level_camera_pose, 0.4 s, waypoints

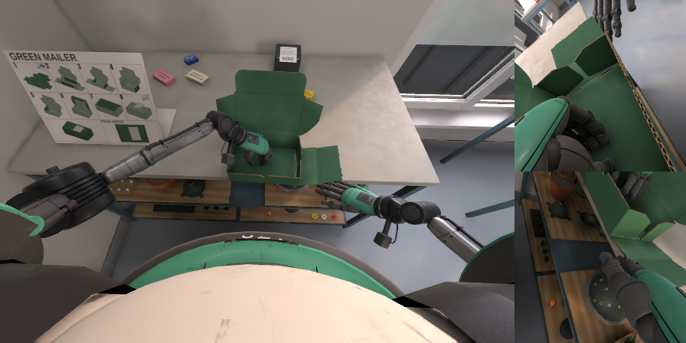R 271 614 180, -3 100 -4, -68 1 73, 30, tips 55 104 74, 26 143 97, 5 153 102, -16 144 99, -40 123 85. L -2 588 350, -4 100 0, -100 -4 -7, 16, tips 15 -31 125, 21 -62 125, 4 -62 125, -12 -62 121, -27 -65 109. Base. Head 2 60. Camera 1386, 0 88 47, 100 0 0
R568654295497600496432501573030t500500500i500500500m500500500r500500500l500500500 L499647337496600500400496493016t500500500i500500500m500500500r500500500l500500500 B500500500 E500500

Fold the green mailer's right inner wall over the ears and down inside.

R573647306490599503409489539029i501500499m500500499r499501498 L499651336494600499400494493025i502481503 E500499
